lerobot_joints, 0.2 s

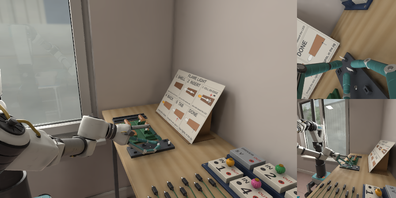R joints 44 57 -91 108 -29 -54 -72, 645 -237 41, 91 1 -42, -42 0 -91, 20, tips 0 -17 200, 15 8 199, -14 9 200. Torso joints 363. Base. Camera 347 -911 492, 34 88 -33, 94 -35 0
{"j1.pos": 44.4, "j2.pos": 57.5, "j3.pos": -90.9, "j4.pos": 107.5, "j5.pos": -29.4, "j6.pos": -53.7, "j7.pos": -71.7, "grip.pos": 12, "thumb_x.pos": 0.0, "thumb_y.pos": -16.5, "thumb_z.pos": 199.9, "index_x.pos": 14.6, "index_y.pos": 8.4, "index_z.pos": 199.4, "middle_x.pos": -14.0, "middle_y.pos": 8.5, "middle_z.pos": 199.7, "t1.pos": 363.2, "forward.pos": 0.0, "left.pos": 0.0, "turn_left.pos": 0.0}

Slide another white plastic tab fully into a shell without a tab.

{"j1.pos": 44.3, "j2.pos": 57.5, "j3.pos": -90.9, "j4.pos": 107.4, "j5.pos": -29.5, "j6.pos": -53.6, "j7.pos": -71.6, "grip.pos": 11, "thumb_x.pos": 0.0, "thumb_y.pos": -15.1, "thumb_z.pos": 199.9, "index_x.pos": 13.6, "index_y.pos": 8.0, "index_z.pos": 199.4, "middle_x.pos": -13.0, "middle_y.pos": 7.6, "middle_z.pos": 199.7, "t1.pos": 363.2, "forward.pos": 0.0, "left.pos": 0.2, "turn_left.pos": 0.0}
